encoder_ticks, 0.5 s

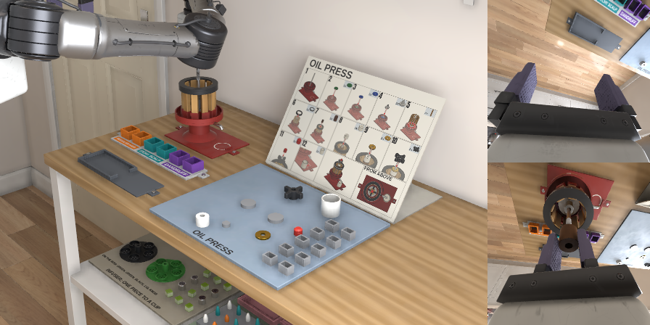R joints 74 31 -66 73 72 -101 36, 639 -234 254, 0 0 -100, 2 -100 0, 28. L joints 98 14 -81 113 102 -97 94, 378 -30 387, 0 0 -100, -12 -99 0, 94. Torso joints 460. Base. Camera -989 -1202 837, 80 41 -44, 46 -89 1
2887,2404,1301,2882,2865,904,2457,28,3166,2202,1125,3331,3203,945,3114,94,460,0,0,2048

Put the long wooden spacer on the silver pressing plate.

2839,2399,1274,2857,2840,973,2444,1,3165,2202,1123,3331,3202,946,3114,94,461,0,0,2048
